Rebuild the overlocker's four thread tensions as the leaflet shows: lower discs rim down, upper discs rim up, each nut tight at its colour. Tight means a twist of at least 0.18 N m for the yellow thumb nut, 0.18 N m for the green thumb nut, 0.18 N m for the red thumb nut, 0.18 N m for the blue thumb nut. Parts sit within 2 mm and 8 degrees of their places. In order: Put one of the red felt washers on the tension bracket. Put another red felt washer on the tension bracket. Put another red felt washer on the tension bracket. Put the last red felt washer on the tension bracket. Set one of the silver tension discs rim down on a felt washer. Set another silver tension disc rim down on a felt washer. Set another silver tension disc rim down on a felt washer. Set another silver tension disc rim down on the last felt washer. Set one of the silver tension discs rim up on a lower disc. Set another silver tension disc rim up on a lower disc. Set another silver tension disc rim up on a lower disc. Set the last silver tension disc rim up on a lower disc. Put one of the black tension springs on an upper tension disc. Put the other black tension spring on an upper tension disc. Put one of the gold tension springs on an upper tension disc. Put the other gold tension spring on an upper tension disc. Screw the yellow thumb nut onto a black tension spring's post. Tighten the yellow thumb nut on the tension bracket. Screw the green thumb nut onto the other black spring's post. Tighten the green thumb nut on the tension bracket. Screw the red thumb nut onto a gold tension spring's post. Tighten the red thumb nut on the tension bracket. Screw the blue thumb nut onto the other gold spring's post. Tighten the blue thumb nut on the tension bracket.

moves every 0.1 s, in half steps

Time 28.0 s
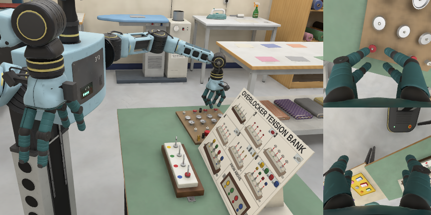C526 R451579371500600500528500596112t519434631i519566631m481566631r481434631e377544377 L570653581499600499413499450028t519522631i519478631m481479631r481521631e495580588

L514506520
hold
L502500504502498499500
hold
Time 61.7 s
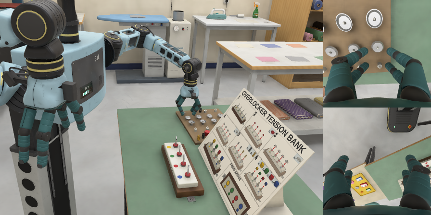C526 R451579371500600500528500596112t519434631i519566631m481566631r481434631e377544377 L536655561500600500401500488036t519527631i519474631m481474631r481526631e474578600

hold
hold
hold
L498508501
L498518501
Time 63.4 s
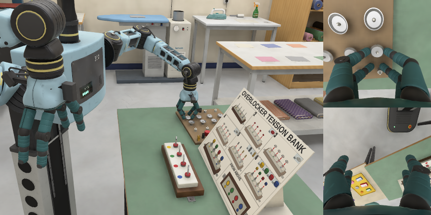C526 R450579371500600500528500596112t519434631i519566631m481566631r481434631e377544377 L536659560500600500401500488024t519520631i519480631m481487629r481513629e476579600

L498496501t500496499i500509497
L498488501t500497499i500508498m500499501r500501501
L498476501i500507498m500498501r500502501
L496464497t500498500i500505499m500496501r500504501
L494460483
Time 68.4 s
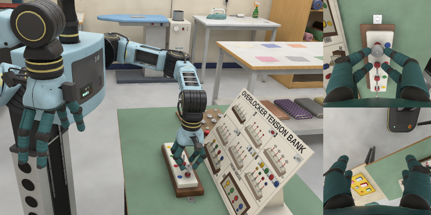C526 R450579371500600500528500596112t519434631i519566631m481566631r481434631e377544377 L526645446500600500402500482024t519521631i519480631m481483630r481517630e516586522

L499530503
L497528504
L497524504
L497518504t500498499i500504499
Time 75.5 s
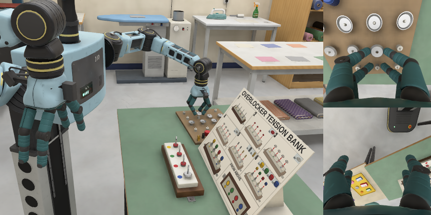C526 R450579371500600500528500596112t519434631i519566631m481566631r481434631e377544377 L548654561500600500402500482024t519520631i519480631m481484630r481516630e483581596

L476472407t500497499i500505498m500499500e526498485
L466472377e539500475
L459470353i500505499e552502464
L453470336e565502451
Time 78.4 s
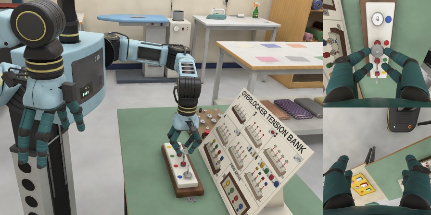C526 R450579371500600500528500596112t519434631i519566631m481566631r481434631e377544377 L523640460500600500402500482024t519520631i519480631m481484630r481517630e518583537

L497510504
L497516504
L499518503
L499516503
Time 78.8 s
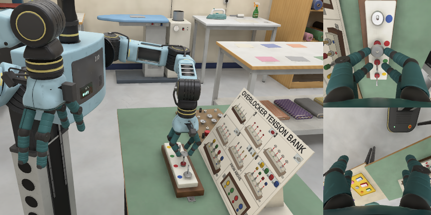C526 R450579371500600500528500596112t519434631i519566631m481566631r481434631e377544377 L523642460500600500402500482024t519520631i519480631m481484630r481517630e518584537

L499514503
L499514503
L499516503
L499522503
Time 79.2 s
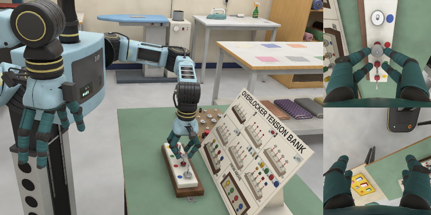C526 R450579371500600500528500596112t519434631i519566631m481566631r481434631e377544377 L523644460500600500402500482024t519520631i519480631m481484630r481517630e518585537

L499526503
L499530503
L497530504
L499524503t500497499i500504499r500499500
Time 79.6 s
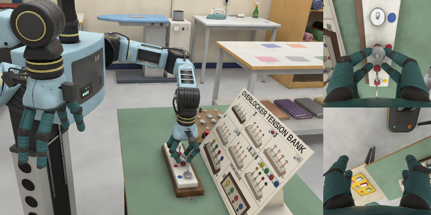C526 R450579371500600500528500596112t519434631i519566631m481566631r481434631e377544377 L523649461500600500402500482018t519518631i519484630m481484630r481517630e517587537

L499518503
L498510501500498500500t500501500i500499500m500498501r500501500
Lt500506501i500493501m500493502r500506501
Lt500509501i500489501m500491501r500509501
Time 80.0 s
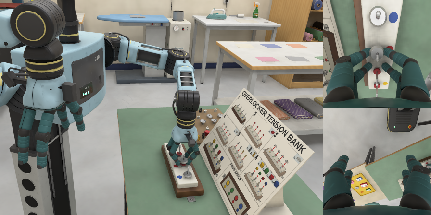C526 R450579371500600500528500596112t519434631i519566631m481566631r481434631e377544377 L523651460500600500402500482023t519520631i519482631m481480631r481520630e517588536

Lm500492501r500508501
hold
hold
Lt500501500
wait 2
L500488509
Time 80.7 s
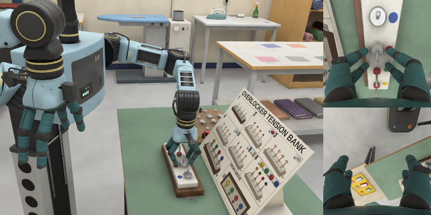C526 R450579371500600500528500596112t519434631i519566631m481566631r481434631e377544377 L523651460500600500402500481036t519526631i519474631m481474631r481526631e517588536

L501478517
L504460536500502500500
L506444559
L512432585
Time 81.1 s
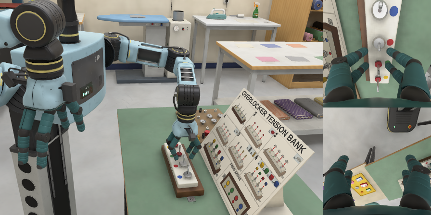C526 R450579371500600501528500596112t519434631i519566631m481566631r481434631e377544377 L524646464500600500402500482036t519526631i519474631m481474631r481526631e517586541

L516432608
L522452631500502500500
L527478646
L533504659501504502500
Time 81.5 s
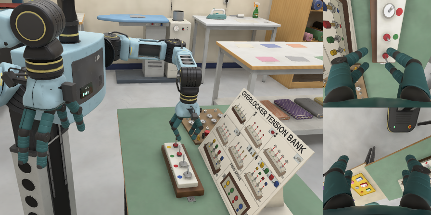C526 R450579371500600501528499596112t519434631i519566631m481566631r481434631e377544377 L526638480501600499402500483036t519526631i519474631m481474631r481526631e514582559

L540518665
L546528666
L549530665503502501500
L556532664503504501500
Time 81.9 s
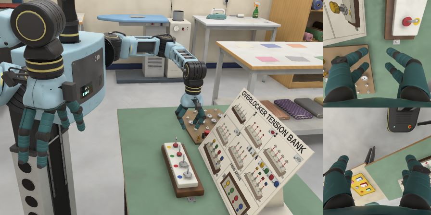C526 R450579371500600501528499596112t519434631i519566631m481566631r481434631e377544377 L532641505500600499401500484036t519526631i519474631m481474631r481526631e503582579

L559532662
L565530660502504499500
L570530657
L575530653502504499500
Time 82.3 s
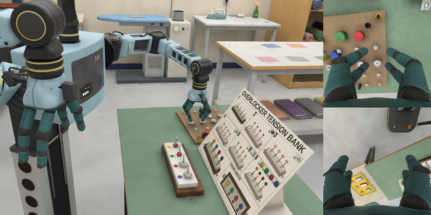C526 R450579371500600500528500596112t519434631i519566631m481566631r481434631e377544377 L542646530499600499401499486036t519526631i519474631m481474631r481526631e493581590

L577530649
L574528638
L570526624501502497500
L562522603e508500494
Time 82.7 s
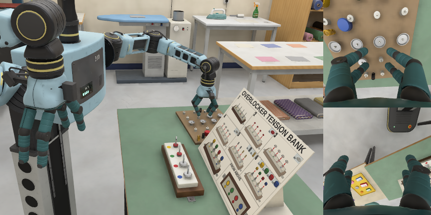C526 R451579371500600500528500596112t519434631i519566631m481566631r481434631e377544377 L555651555499600499401499488036t519526631i519474631m481474631r481526631e490582592

L552518582e514496491
L537514555e515500489
L523510535
L511506519
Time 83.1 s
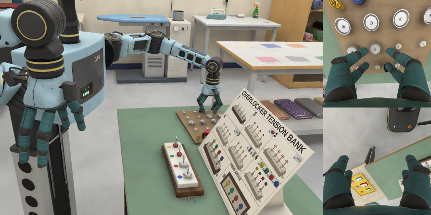C526 R451579371500600500528500596112t519434631i519566631m481566631r481434631e377544377 L562654566499600499401499488036t519526631i519474631m481474631r481526631e491582590

hold
L501502502502500499500
L500500500
hold
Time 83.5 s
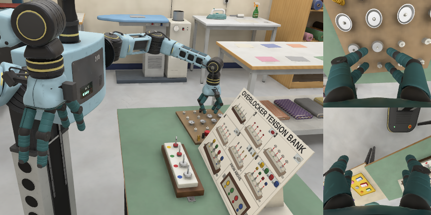C526 R450579371500600500528500596112t519434631i519566631m481566631r481434631e377544377 L563655567500600500401500488036t519526631i519474631m481474631r481526631e492582590

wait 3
L497498499
L496498497
hold
hold
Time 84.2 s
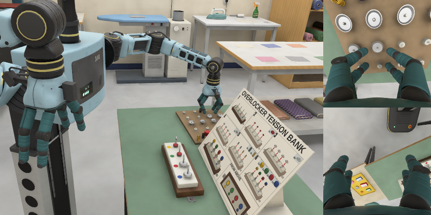C526 R451579371500600500528500596112t519434631i519566631m481566631r481434631e377544377 L563655567500600500401500488036t519526631i519474631m481474631r481526631e492582590

hold
L497508499
L497516499
L497524499
L498524501t500495500i500505500m500505500r500495500
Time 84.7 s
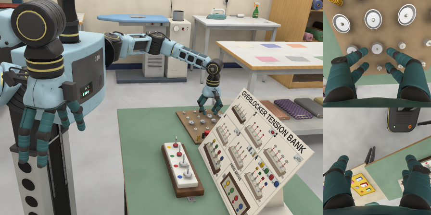C526 R451579371500600500528500596112t519434631i519566631m481566631r481434631e377544377 L563657567500600500401500488036t519526631i519474631m481474631r481526631e492583590

L498520501
L498516501t500495500i500505500m500505500r500495500
Lt500495500i500505500m500505500r500495500
Lt500496499i500505499m500506499r500495499
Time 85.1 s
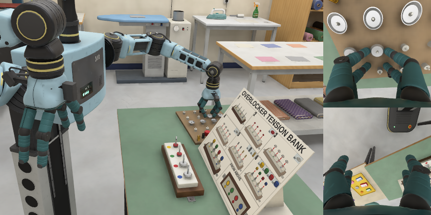C526 R450579371500600500528500596112t519434631i519566631m481566631r481434631e377544377 L563659567500600500401500488026t519521631i519479631m481479631r481521631e493583589

Lt500495498i500509497m500509497r500492497
hold
L497502499t500495499i500510497m500507498r500494498
hold
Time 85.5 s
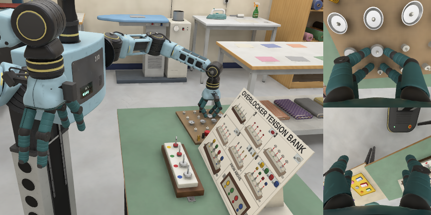C526 R451579371500600500528500596112t519434631i519566631m481566631r481434631e377544377 L563660567500600500401500488024t519520630i519480631m481487629r481513629e493583589

hold
Lt500495499
hold
L497494499t500496499i500508498m500498500r500502501
L497486499t500497499i500507499m500497501
L497474499i500506499r500503501
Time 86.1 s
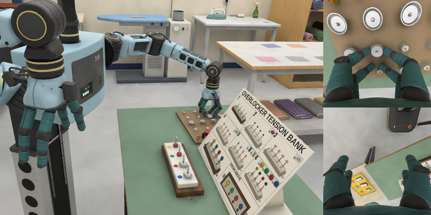C526 R451579371500600500528500596112t519434631i519566631m481566631r481434631e377544377 L563659567500600500401500488024t518519631i519480631m481488629r481512629e493583589

L496464497t500498499i500505499m500497501r500503501
L491460486
L484462470
L472468445t500497500
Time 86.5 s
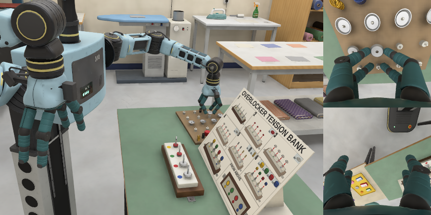C526 R450579371500600500528500596112t519434631i519566631m481566631r481434631e377544377 L562654565500600500401500488025t518520631i519480631m481485630r481515630e491582590

L461472423
L449474396500498500500
L437474373
L429474354500496500500
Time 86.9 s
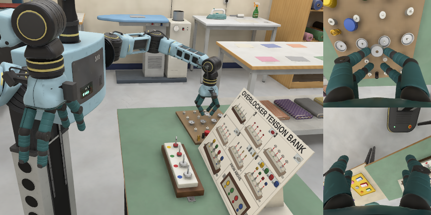C526 R451579371500600500528500596112t519434631i519566631m481566631r481434631e377544377 L555649550500600500401500488024t518520631i519480631m481485630r481515630e491581591

L424474344e535500470
L422474340498496501500e545500459
L421472338498496501500e553500448
L419472339e559504437
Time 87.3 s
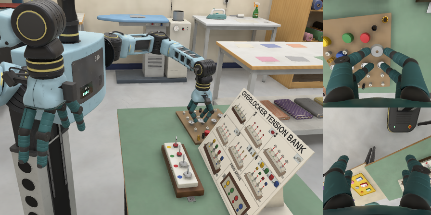C526 R451579371500600500528500596112t519434631i519566631m481566631r481434631e377544377 L544645526501600501401501486024t518520631i519480631m481485630r481515630e497581585

L419472339498496501500e566500420
L419472339e567502408
L420474341498496501500
L424476350
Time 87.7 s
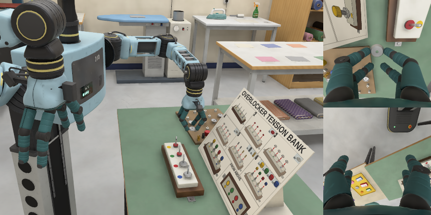C526 R451579371500600500528500596112t519434631i519566631m481566631r481434631e377544377 L532641500501600501401501484024t518520631i519480631m481485630r481515630e508582572

L430480363498496501500
L441486384
L452492408
L467498436
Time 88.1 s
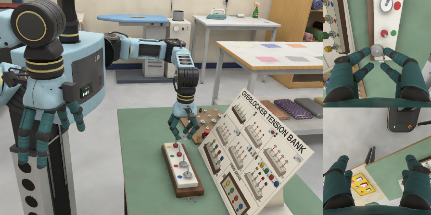C526 R450579371500600500528500596112t519434631i519566631m481566631r481434631e377544377 L523639480500600501402500482024t518520631i519480631m481485630r481515630e515582556

L479504459
hold
hold
hold
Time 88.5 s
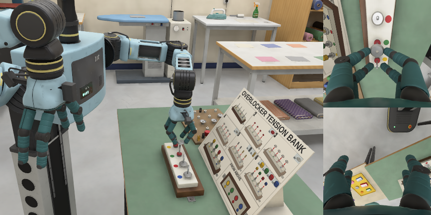C526 R450579371500600500528500596112t519434631i519566631m481566631r481434631e377544377 L520639475500600500402500482024t518520631i519480631m481485630r481515630e516583551

L498500501
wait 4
L500500504
hold
hold
hold
L497504504
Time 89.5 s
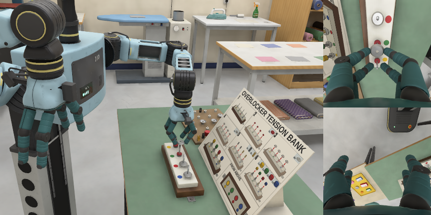C526 R450579371500600500528500596112t519434631i519566631m481566631r481434631e377544377 L521639475500600500402500482024t518520631i519480631m481485630r481515630e516583551

L497510504
L497516504
L497518504
L499518503
